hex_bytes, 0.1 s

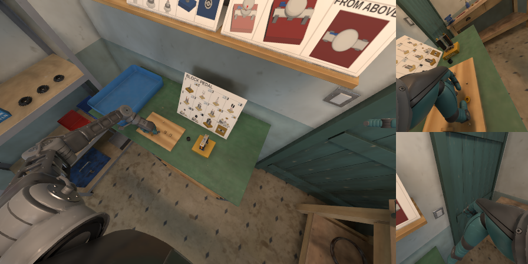R 415 233 134, 0 82 57, 100 0 -1, 96, tips 15 -12 123, 21 106 124, 4 106 125, -13 107 122. L -315 809 386, 0 100 1, -98 0 20, 17, tips 17 -25 106, 17 -69 107, 6 -44 75, -10 -40 66. Base. Head 31 64. Camera 845, 0 90 44, 100 0 0

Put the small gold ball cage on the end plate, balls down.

80080080080080080000080080080080080080080080080080080080080080182E8018007F1D33800800800800800800800800800800800800800800800800800
